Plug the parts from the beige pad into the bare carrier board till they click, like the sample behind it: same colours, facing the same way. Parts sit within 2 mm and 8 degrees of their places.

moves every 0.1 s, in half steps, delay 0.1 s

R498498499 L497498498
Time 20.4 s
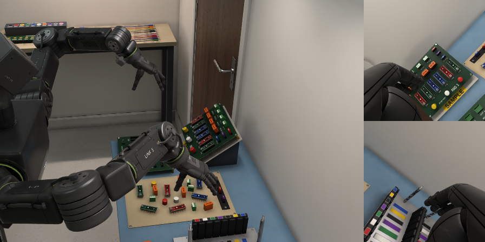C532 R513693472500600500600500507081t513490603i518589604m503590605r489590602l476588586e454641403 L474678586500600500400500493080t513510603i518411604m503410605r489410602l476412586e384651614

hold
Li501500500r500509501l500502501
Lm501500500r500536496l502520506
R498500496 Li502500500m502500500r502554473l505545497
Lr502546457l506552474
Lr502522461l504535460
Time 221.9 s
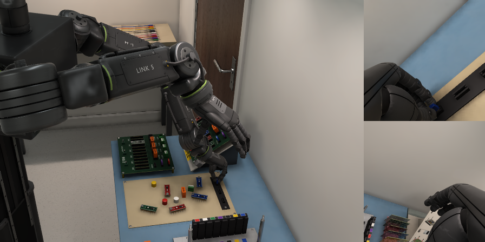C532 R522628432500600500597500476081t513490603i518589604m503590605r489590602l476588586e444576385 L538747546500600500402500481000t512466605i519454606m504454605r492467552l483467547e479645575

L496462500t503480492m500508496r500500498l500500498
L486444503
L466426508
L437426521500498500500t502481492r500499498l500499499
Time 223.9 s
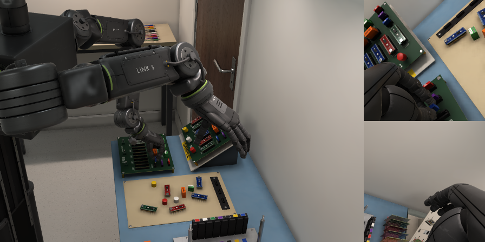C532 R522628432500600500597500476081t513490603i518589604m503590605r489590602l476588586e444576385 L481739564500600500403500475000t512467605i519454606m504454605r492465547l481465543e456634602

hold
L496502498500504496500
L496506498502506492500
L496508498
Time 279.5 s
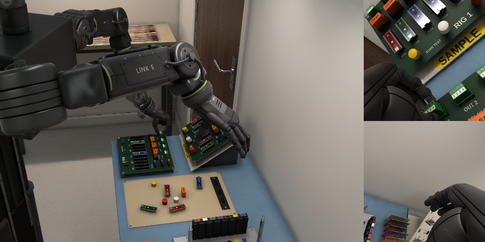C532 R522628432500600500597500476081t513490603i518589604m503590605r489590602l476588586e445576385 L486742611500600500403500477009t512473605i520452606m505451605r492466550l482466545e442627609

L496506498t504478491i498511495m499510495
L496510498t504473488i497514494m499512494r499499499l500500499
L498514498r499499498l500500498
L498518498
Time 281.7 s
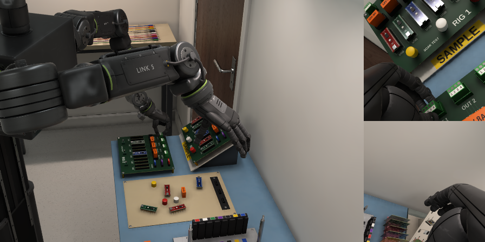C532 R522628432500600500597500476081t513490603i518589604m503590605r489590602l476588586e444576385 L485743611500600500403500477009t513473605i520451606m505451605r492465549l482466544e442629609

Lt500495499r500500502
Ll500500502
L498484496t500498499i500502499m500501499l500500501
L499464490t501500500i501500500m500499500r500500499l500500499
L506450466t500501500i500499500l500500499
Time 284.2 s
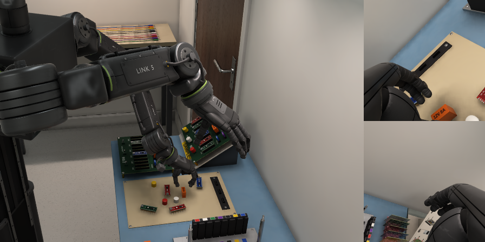C532 R522628432500600500597500476081t513490603i518589604m503590605r489590602l476588586e444576385 L508741531500600500401500484031t513482605i520439605m505439605r492466555l482467550e456658586

L498514500t500496500i500502501m500503500
L498530500498502500500t500494500i500504501m500505500
L498538500t500494500i500505500m500505500
L498536500t500494500i500507500m500505500
L496526500t500495500i500507500m500505500
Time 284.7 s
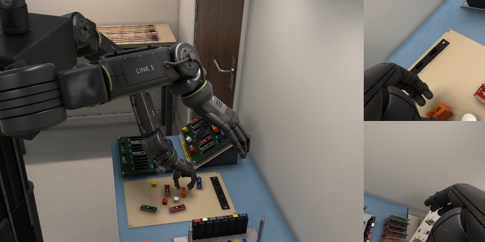C532 R522628432500600500597500476081t513490603i518589604m503590605r489590602l476588586e444576385 L508745531500600500401500485021t513477605i520443606m505444605r492466555l482467550e456660584

L498516502t500495500i500506500m500505500
Lt500495500i500507500m500505500
L498502500t500494500i500507500m500505500
Lt500499500i500502500
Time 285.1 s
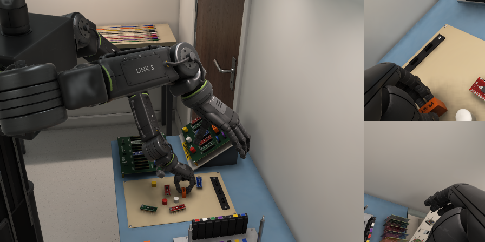C532 R522628432500600500597500476081t513490603i518589604m503590605r489590602l476588586e444576385 L508748531500600500401500485010t513472605i520450606m505449606r492466555l482467550e455661583

Lt500494498i499503498m500502499l500500499
Lt501492497i499504498m500502498r500500498l501500498
hold
L498488500r500500497l501500498
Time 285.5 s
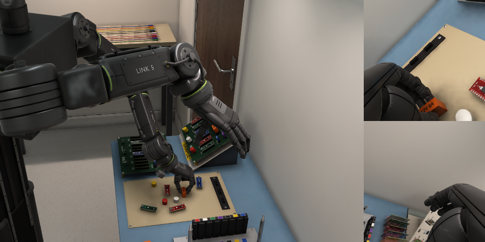C532 R522628432500600500597500476081t513490603i518589604m503590605r489590602l476588586e444576385 L508748531500600500401500485009t513472605i520450606m505449605r492466554l482467549e455661583

L498468500m500503499l500500498
L495444510
L489420525r500500498l500500498
L475416555
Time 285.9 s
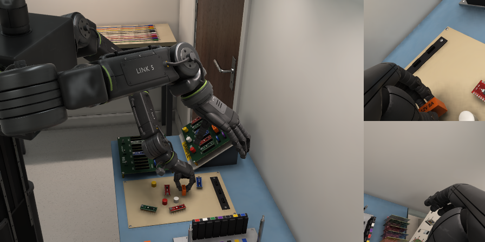C532 R522628432500600500597500476081t513490603i518589604m503590605r489590602l476588586e444576385 L508744531500600500401500485009t513471605i520450606m505449605r492466552l482467547e455659585

L461428586e478416577
L450450611500498500500e470406578
L443472627e466404572
L441486631500498500500
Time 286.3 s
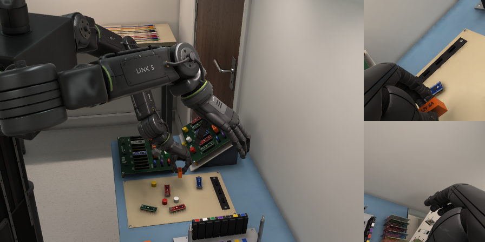C532 R522628432500600500597500476081t513490603i518589604m503590605r489590602l476588586e444576385 L503733543500600500401500485009t513471605i520450606m505449605r492466551l482467546e452647597

L441494633
L441498635502498500500r500499499l500499499
L441498635
L441498635502498500500
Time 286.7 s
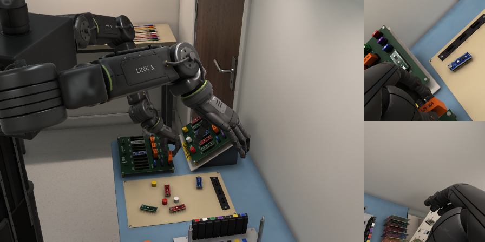C532 R522628432500600500597500476081t513490603i518589604m503590605r489590602l476588586e444576385 L493731567500600500401500483009t513471605i520450606m505449605r492466550l482467545e445629608

L441498635
L439498635500498502500
L439500635
L443506627
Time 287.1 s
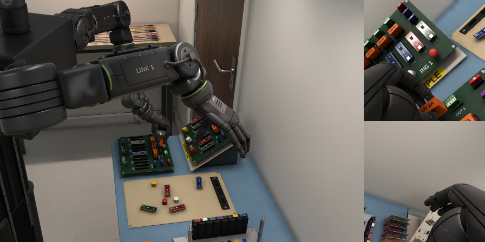C532 R522628432500600500597500476081t513490603i518589604m503590605r489590602l476588586e444576385 L484731589500600500402500483009t513471605i520450606m505449605r492465550l482466545e443619611

L448518615502498500500
L459532588
L471542554
L484540527500498500500
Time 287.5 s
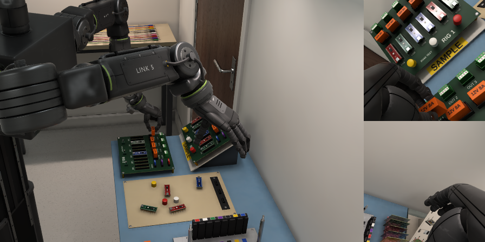C532 R522628432500600500597500476081t513490603i518589604m503590605r489590602l476588586e444576385 L476735606500600500402500482009t513471605i520450606m505449605r492465550l482466545e442619611

hold
L496512502
hold
hold
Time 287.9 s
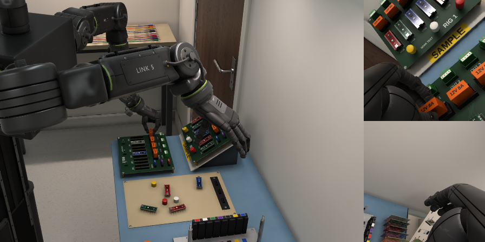C532 R522628432500600500597500476081t513490603i518589604m503590605r489590602l476588586e444576385 L475739609500600500402500481009t513471605i520450606m505449605r492465550l482466545e441622611

hold
L498500498500494500500
L498500498500488500500
L498504498500488500500
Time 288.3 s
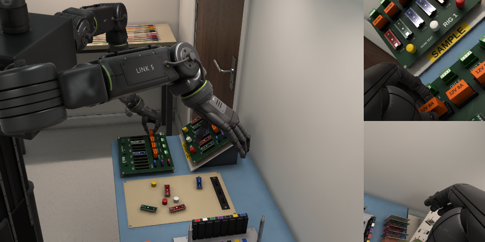C532 R522628432500600500597500476081t513490603i518589604m503590605r489590602l476588586e444576385 L475739609500600500402500479009t513471605i520450606m505449605r492465550l482466545e441623611

L498506498
L498506498
hold
hold
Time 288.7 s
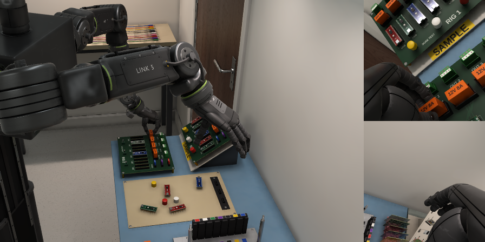C532 R522628432500600500597500476081t513490603i518589604m503590605r489590602l476588586e444576385 L475741609500600500403500475009t513471605i520450606m505449605r492465550l482466545e441624610

hold
L498500500t502491497i499506497m500504498
L498502500t503482493i498511496m499509496
L498508500t504472487i497515493m499513493l500499500
L498512500t505470485i496516493m499514493r499499499l500499499
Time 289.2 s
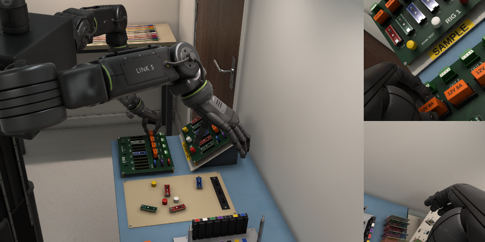C532 R522628432500600500597500476081t513490603i518589604m503590605r489590602l476588586e444576385 L475741609500600500403500475008t513471604i521451605m505450605r492465550l482466545e441625610

L498514500r499499498
L498516498l500499498
L498520500r500499498
L498524500i500516493
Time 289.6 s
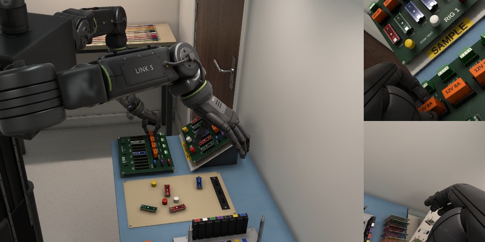C532 R522628431500600500597500476081t513490603i518589604m503590605r489590602l476588586e445576385 L475742608500600500403500476006t512470604i517451605m504451604r491465548l482465543e441626610

Lt504471485
hold
hold
hold
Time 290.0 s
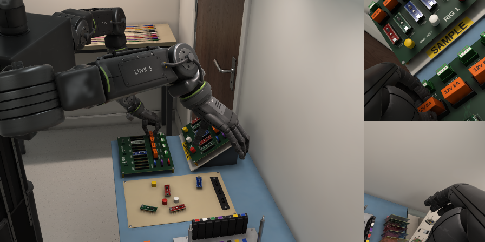C532 R522628431500600500597500476081t513490603i518589604m503590605r489590602l476588586e445576385 L475743609500600500403501476006t512471604i519452605m504451604r491464547l482465543e441627610

hold
L496510500t503477491i499511496m500509497
L496504500t503482494i499508497m501506498
L496502500t502486496i500506498m501505499
L496500500t502488497i499505499m500503499
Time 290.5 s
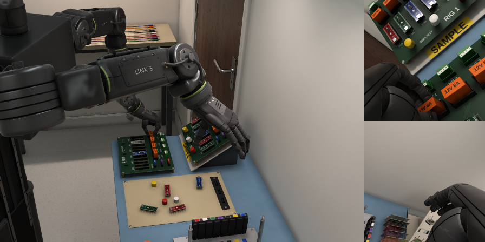C532 R522628432500600500597500476081t513490603i518589604m503590605r489590602l476588586e445576385 L475743609500600500403500475007t512471604i519452605m505451604r491464547l482465543e441626610

L496496498t501490497i500504499
L496492498t500492497i499504499m500502499
Lt500493498i500504499r500500501l500501501
Lt500494499i499503499m500502500r500501502
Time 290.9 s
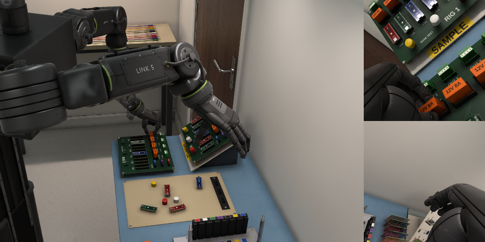C532 R522628432500600500597500476081t513490603i518589604m503590605r489590602l476588586e444576385 L475742609500600500403500475009t513472604i520451606m505450605r491464547l482465543e441625610

Ll501501502
Lt500494499r500501502
Lt500495498i500503499m500502499r500500502l501500502
Lr500500502
L498486494t500498499i500502499m500501499r500500501
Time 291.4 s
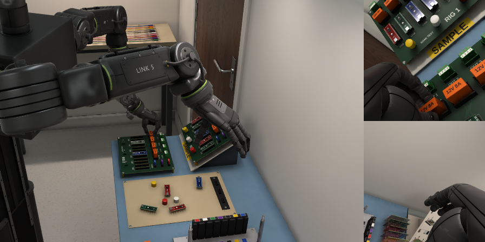C532 R522628432500600500597500476081t513490603i518589604m503590605r489590602l476588586e444576385 L475742609500600500403500475009t513472605i520450606m505449606r492465550l482466545e441625610

L499468484t500500501i499500500m500500501r500500499l500500499
L502456460t500501500i499499500m500499500
L504458428t500502500i500498500m500498500
L508470398t500504500i500496500m500496500r500500501l500500501
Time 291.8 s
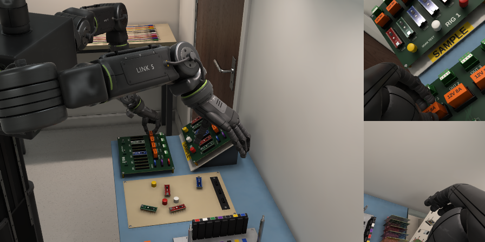C532 R522628432500600500597500476081t513490603i518589604m503590605r489590602l476588586e444576385 L475738607500600500403500475011t512472605i519450606m505449606r492465550l482466545e441622611

L509484376t500509500i500491500m500491500l500501503
L511492366t500511500i500488500m500488500
L512498360m500492499r500500502l500501503
L510498360l501501502
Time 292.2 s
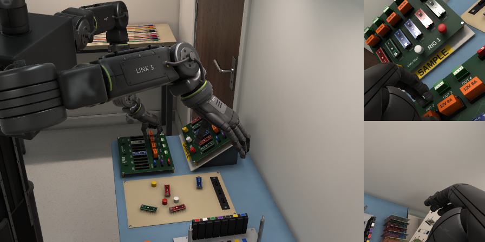C532 R522628432500600500597500476081t513490603i518589604m503590605r489590602l476588586e444576385 L477735589500600500403500475026t512480605i519442606m505441606r492465551l482467547e442622610

L510498358l500500501e511570477
L510500358r500500502l501500502e516580469
L512504358l500500501
L509512366
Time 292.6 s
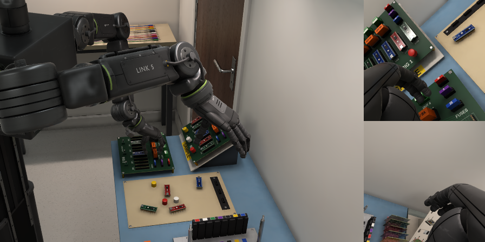C532 R522628432500600500597500476081t513490603i518589604m503590605r489590602l476588586e444576385 L479735564500600500403500475036t512485605i520436606m505437605r492465553l482467549e444637606

L509522380r500500501
L507532404
L504538434r500501501
L502536462
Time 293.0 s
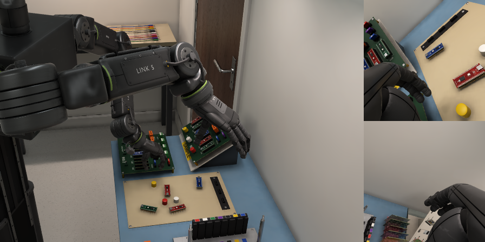C532 R522628432500600500597500476081t513490603i518589604m503590605r489590602l476588586e444576385 L481739545500600500403500475036t512485605i520436606m505437605r492465554l482467550e445650598

hold
L498510492
Lr500500501
hold
